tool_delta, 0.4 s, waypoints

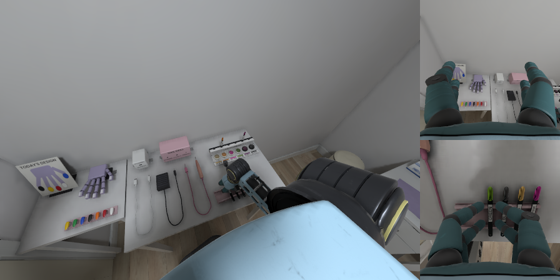R 95 691 277, -5 99 11, 93 0 36, 18, tips 19 -17 131, 19 17 131, -19 16 131, -19 -16 131. L -474 204 77, -21 37 91, 95 -14 28, 112, tips 19 66 131, 19 -66 131, -19 -66 131, -19 66 131. Base. Head -33 50. Camera 1535, 0 76 64, 100 0 0

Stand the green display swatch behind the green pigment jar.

R500499524500487500501t500500500i500500500m500500500r500500500 L500500500500500500500 B500501500
